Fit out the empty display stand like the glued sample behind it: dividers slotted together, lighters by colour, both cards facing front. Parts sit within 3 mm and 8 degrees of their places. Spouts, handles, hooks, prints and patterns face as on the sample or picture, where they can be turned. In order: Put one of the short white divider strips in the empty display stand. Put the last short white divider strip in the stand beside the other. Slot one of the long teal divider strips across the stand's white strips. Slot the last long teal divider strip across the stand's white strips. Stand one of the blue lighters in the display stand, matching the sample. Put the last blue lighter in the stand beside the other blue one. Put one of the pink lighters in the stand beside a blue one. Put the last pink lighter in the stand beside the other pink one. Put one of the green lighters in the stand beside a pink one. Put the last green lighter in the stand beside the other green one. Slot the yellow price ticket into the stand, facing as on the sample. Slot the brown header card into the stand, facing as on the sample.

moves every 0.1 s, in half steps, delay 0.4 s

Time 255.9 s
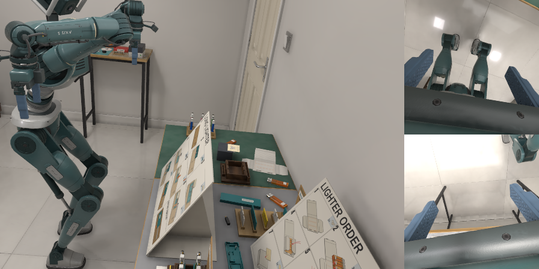C527 R385607472500600500484500599110e437551525 L436598605501600500515500401110e417556677

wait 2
B502497499
B504494497
B506491495
B507488494
B509486493
B511483492
B512480490
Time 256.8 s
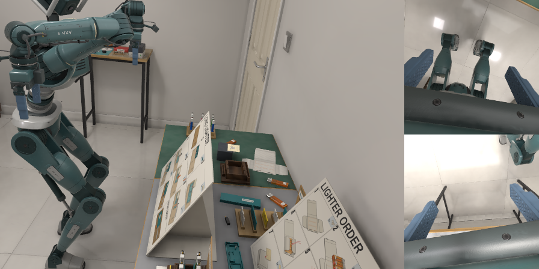C527 R386607469500600500485500599110e439551523 L439598601501600500514500401110e420556675

B514478489
B515476488
B516474487
B518472486
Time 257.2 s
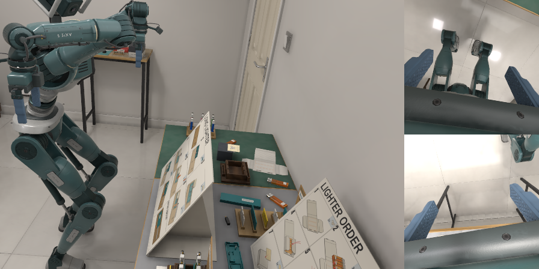C527 R389607461500600500488500599110e442551514 L445598592501600500511500401110e427556666

B519470485
B520468484
B521466483
B522464482
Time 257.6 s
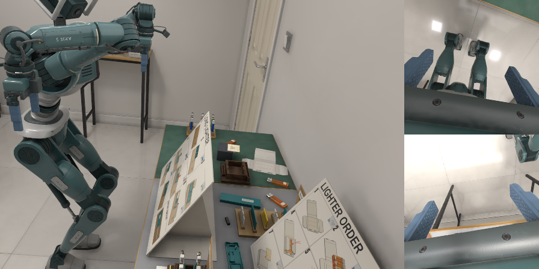C527 R392607450500600500492500600110e448551500 L453598579501600500508500400110e439556653

B522463482
B523462482
B524462481
B524461480
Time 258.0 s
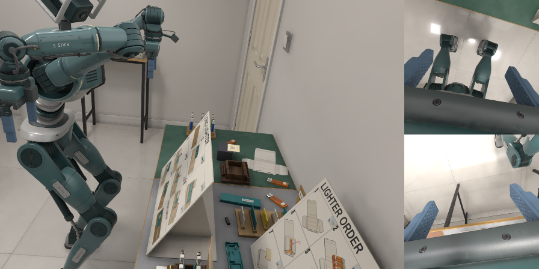C527 R396607433500600500498500600110e455551481 L465598558501600500502500400110e454556634

B524461480
B524461481
B524461481
B524461481
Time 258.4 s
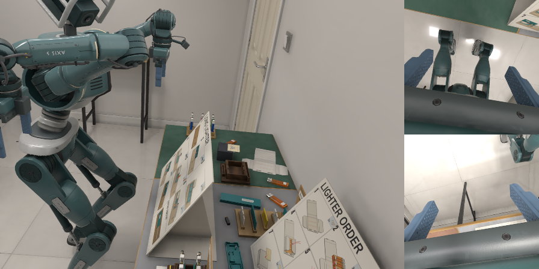C527 R400607417500600500503500600110e461551460 L475598538501600500497500400110e469556613

B524461481
B524462481
B523463481
B522464482
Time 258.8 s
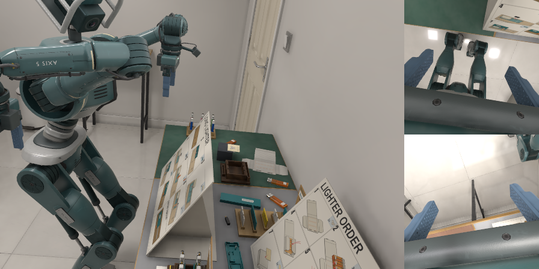C527 R402607396500600500509500600110e466551438 L486598512501600500490500401110e483556590

B521465483
B521467483
B520469484
B519470485
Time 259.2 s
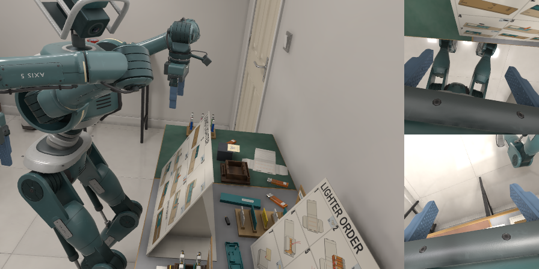C527 R403607381500600500515500599110e469551416 L492598493501600500485500401110e495556567

B517472486
B516474487
B514477489
B513479490
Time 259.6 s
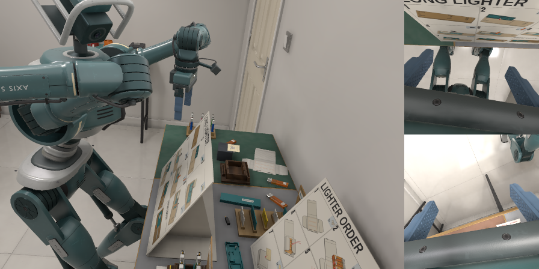C527 R404607366500600500519500598110e472551398 L498598473501600500480500402110e505556547

B512482491
B510484492
B508487493
B507490495
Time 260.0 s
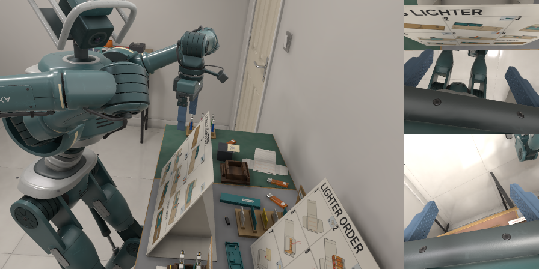C527 R404607353500600500523500597110e472551384 L502598457501600500476500403110e511556532

B505492496
B503495497
hold
hold
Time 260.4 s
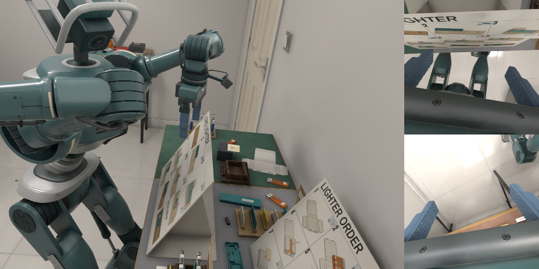C527 R403607348500600500525500597110e473551376 L504598449501600500474500403110e515556523

hold
hold
hold
R500496500 L500496500
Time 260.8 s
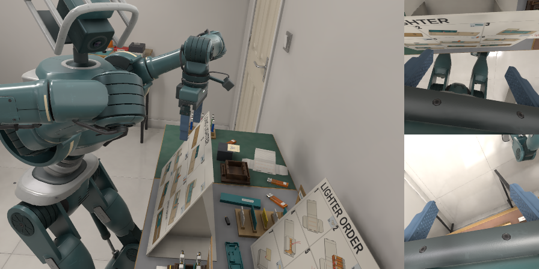C527 R403607347500600500526500597110e473551374 L504598448501600500474500403110e515556521

R500484500e500484500 L500484500e500484500
R500468500e500466500 L500468500e500466500
R500462500e500460500 L500462500e500460500
R500470500e500466500 L500470500e500468500
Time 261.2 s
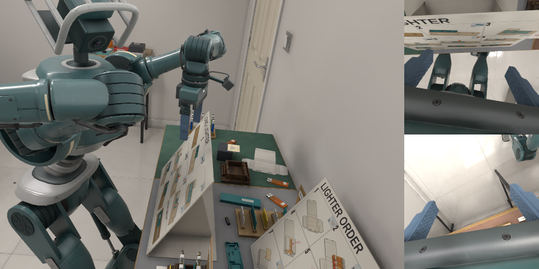C527 R403606347500600500526500597110e473551375 L504598448501600500474500403110e515556522

R500482500e500482500 L500482500e503482500
Le500494500
R500500500
L500500500
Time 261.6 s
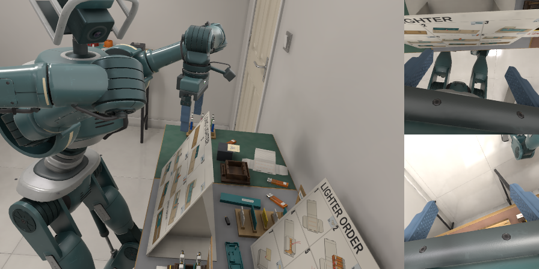C527 R403599347500600500525500597110e473543375 L504591448501600500474500403110e515548522

hold
hold
B501502504
B504508515
B507515528
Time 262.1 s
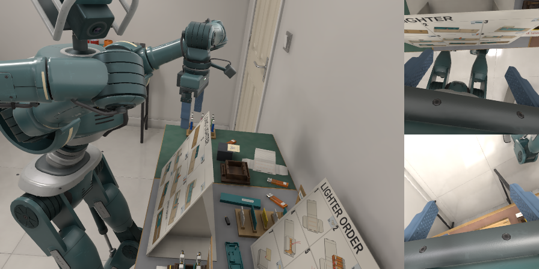C527 R403598347500600500526500597110e473543374 L504590448501600500474500403110e515548522

B510521540
B512527550
B514531558
B515533562
